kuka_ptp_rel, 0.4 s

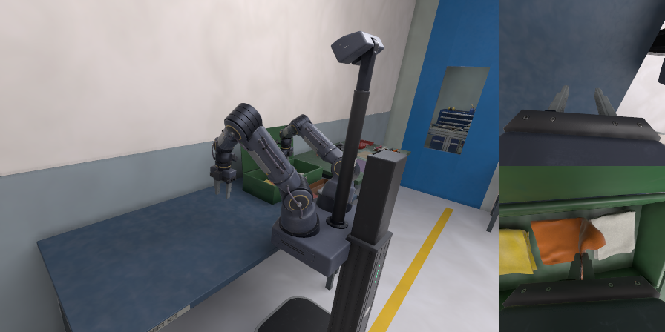R joints -4 62 -58 58 25 62 -35, 586 -456 941, 0 -17 -99, 0 -99 17, 3. L joints 48 23 53 114 -44 62 -52, 393 269 1012, 0 0 -100, -98 -17 0, 50. Torso joints 570. Base. Camera -420 956 1523, 65 -68 -33, -71 -71 6

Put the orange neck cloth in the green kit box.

R: PTP_REL {A1 -7.86, A2 4.15, A3 -3.79, A4 6.96, A5 -0.56, A6 -7.30, A7 5.11}
R: GRIP(4.1)
L: PTP_REL {A1 0.01, A2 -0.06, A3 0.04, A4 -0.03, A5 0.07, A6 0.06, A7 -0.04}
